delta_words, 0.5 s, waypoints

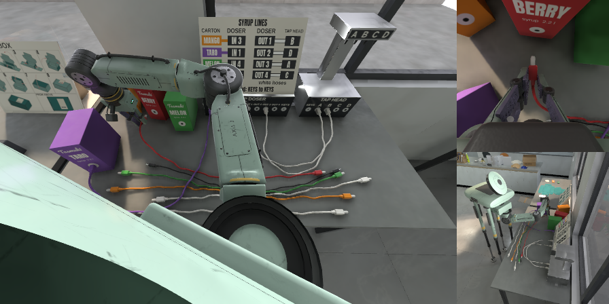R -364 455 455, 3 98 22, 100 -1 -9, 15. Base. Head 24 57. Camera 546, 0 84 55, 100 0 0

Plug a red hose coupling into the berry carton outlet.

R right 5 down 20 away 34 cw 6 close 6 B500500500 E501499
